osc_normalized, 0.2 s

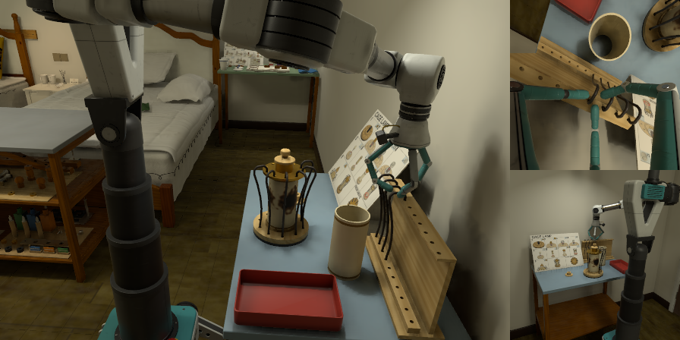R 665 -98 190, 1 1 -100, 6 100 1, 23, tips 0 -18 168, 15 9 167, -16 9 168. Base. Camera 338 -847 601, 0 91 -42, 100 2 2

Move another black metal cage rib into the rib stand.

[-0.036, 0.033, 0.077, 0.002, 0.002, -0.069, 0.74, 0.000, 0.000, 0.000, 0.000, 0.000, 0.000, 0.000, 0.000, 0.000, 0.000, 0.000, 0.000]
